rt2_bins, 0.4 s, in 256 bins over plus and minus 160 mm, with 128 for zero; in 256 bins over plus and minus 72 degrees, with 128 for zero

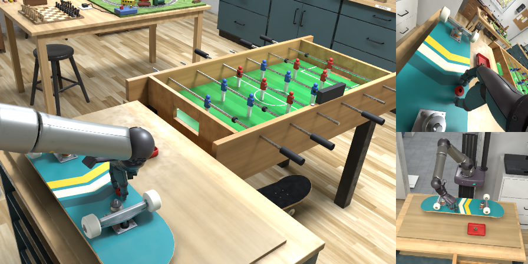R 547 -59 66, 0 0 -100, 19 98 0, 36, tips 15 21 125, 24 72 126, 6 73 126, -10 41 66, -21 39 59. Camera 196 -854 774, 51 69 -52, 82 -57 6

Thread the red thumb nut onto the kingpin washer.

0 128 128 128 128 128 128 196 128 134 128 128 122 128 128 121 128 128 128 128 128 128 128
